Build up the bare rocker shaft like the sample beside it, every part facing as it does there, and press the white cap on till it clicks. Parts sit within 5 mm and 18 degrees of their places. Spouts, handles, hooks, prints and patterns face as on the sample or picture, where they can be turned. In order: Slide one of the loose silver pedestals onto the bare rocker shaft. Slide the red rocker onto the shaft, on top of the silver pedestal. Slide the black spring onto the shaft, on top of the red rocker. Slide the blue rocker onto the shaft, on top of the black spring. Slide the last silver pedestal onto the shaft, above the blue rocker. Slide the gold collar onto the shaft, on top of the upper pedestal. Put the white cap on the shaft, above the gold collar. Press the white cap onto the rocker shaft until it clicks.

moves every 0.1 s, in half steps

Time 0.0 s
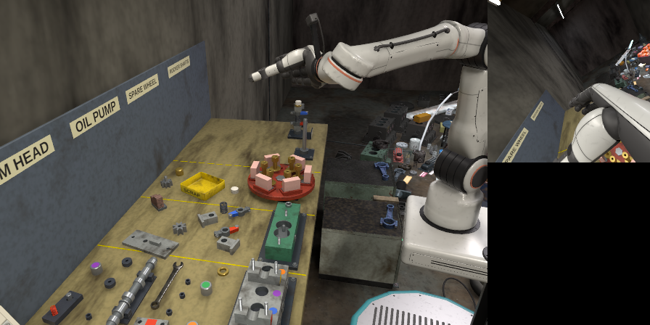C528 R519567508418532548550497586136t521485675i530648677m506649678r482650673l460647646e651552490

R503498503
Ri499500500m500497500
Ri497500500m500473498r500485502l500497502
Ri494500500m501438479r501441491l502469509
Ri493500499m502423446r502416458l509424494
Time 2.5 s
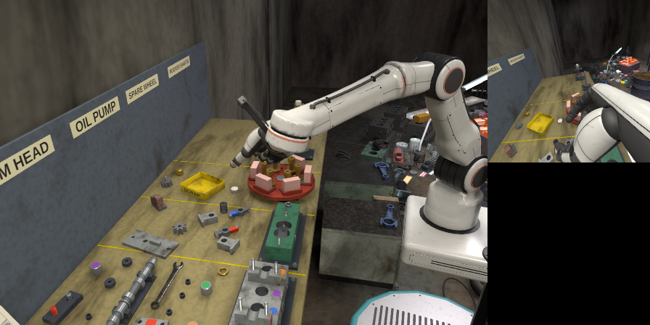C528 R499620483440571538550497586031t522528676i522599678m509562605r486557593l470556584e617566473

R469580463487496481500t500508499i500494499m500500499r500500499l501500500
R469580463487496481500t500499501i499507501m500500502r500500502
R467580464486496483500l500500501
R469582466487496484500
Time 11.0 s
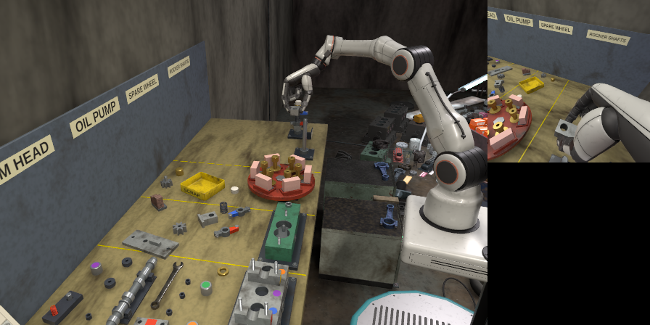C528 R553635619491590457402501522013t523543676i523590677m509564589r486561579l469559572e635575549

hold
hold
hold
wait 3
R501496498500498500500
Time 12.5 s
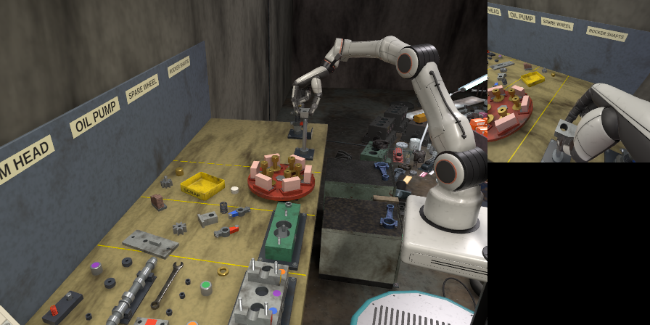C528 R564639622492591459402501521013t523543676i523590677m509564589r486561579l469559572e639574550

R510510501
R504510498
R503510497
R501514498
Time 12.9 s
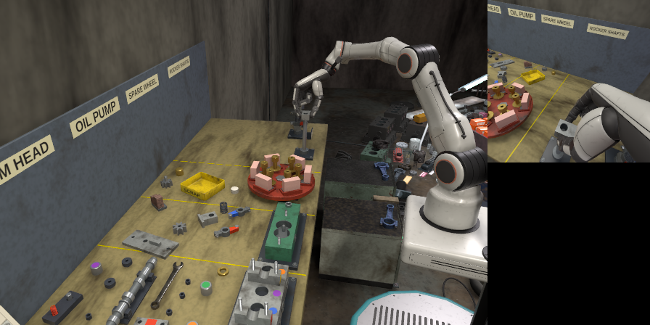C528 R564642622492591459402501520013t523543676i523590677m509564589r486561579l469559572e639575550

R501522498
R503540497
R503554497
R503566497
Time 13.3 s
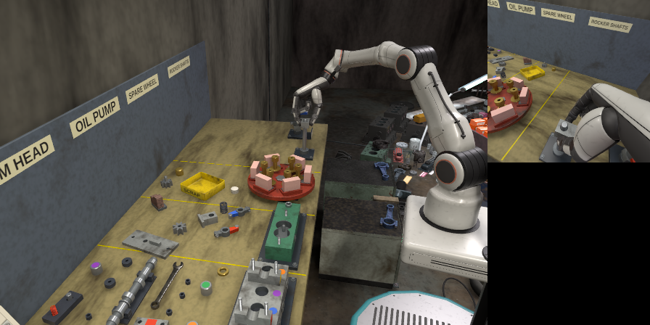C528 R564650622492591458402501520013t523544676i523590677m509564589r486561579l469559572e638576551

R504570498
R503572500
R503570500
R503562497
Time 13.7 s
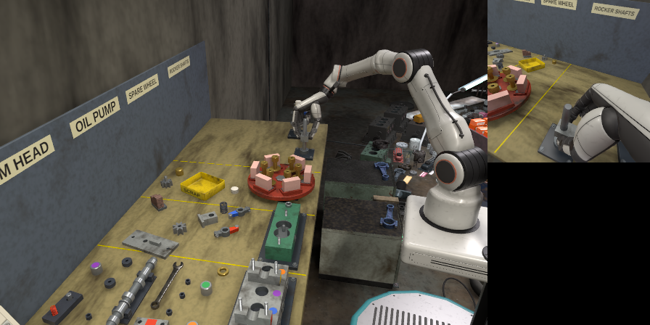C528 R564668622492590458402501520012t523544676i523590678m509564589r486561579l469559572e637579554

R503552497
R503536497
R504522498
R503506500
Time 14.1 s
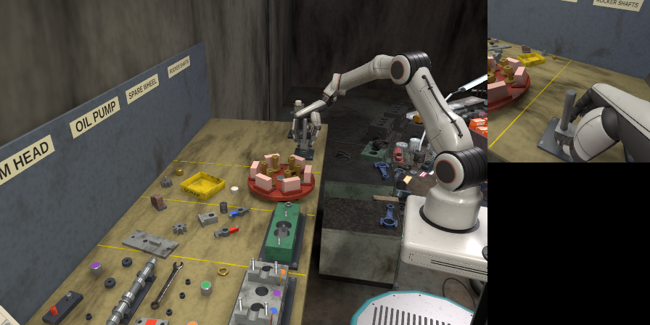C528 R564675622492591458402501520012t523544676i523591678m509564589r486561579l469559572e637581556

R501500498
hold
hold
R503498497t502520494i502480493
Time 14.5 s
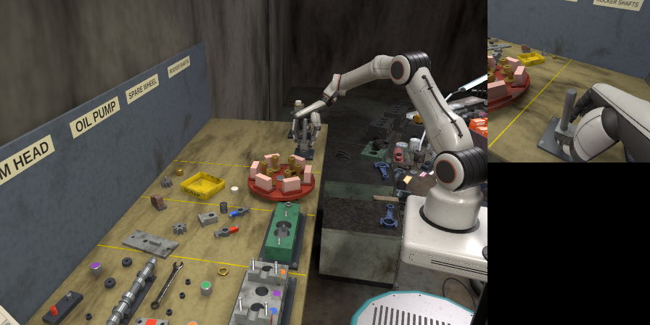C528 R564676622492591458402501520012t523544676i523590678m509564589r486561579l469559572e637581556

R503500497t501508498i501491498
R503500500t500499500i501500500
Ri501501500
R501498498t500498500i500501500
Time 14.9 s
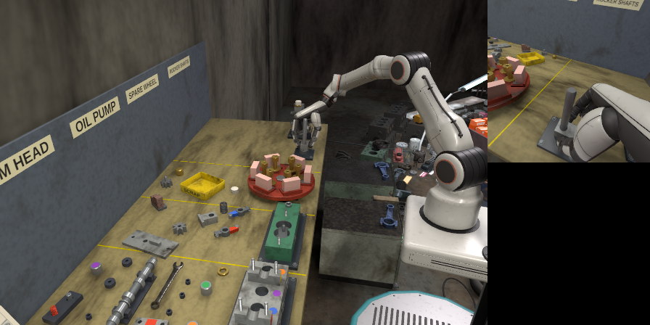C528 R564676622492591459402501520015t524542676i523593678m509564589r486561579l469559572e637581556

Rt500498500i500501500
Rt500496500i500503500
Ri500504500
R501498496t500496500i500502500m500499502r500499502l500499502
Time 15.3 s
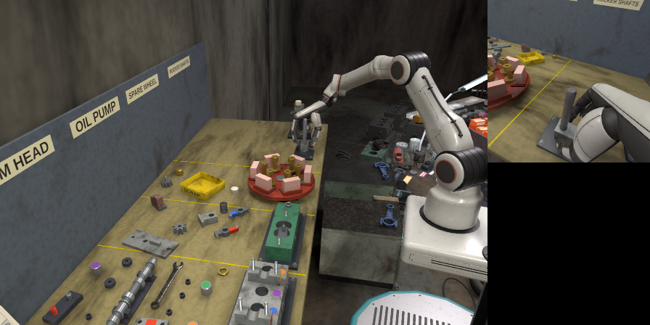C528 R564676622492591459402501520021t523538676i523596678m509564589r486561579l469559572e637581556

R500498494t499497500i499501500m500499508
Ri499501500m500497511r500499507l501497507
Rt498499500m499498511r500498505l501498505
Rm499500503r500498509l501497505
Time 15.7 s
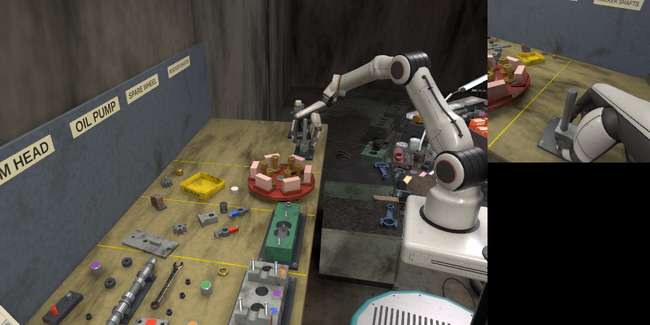C528 R564676622492591459402501520022t522536676i522597678m509561600r486559585l469556578e637581556

Rm500500503r500498507l501498504
R503490497t499497501i499502500m500500503r500499507
R503478497m500500503r500500503l501500503
R501458496t500498500m500501503r500500502
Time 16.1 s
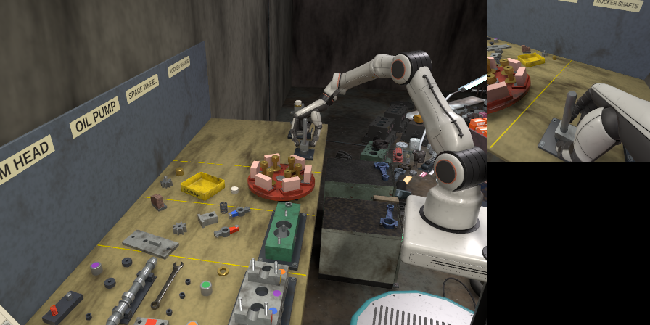C528 R564673622492591459402501520026t521533677i521600678m509561604r486557593l470554583e637580555

R500436494500502500500l500501502
R499418489500508500500
R497406482499514502500
R490400468499518502500
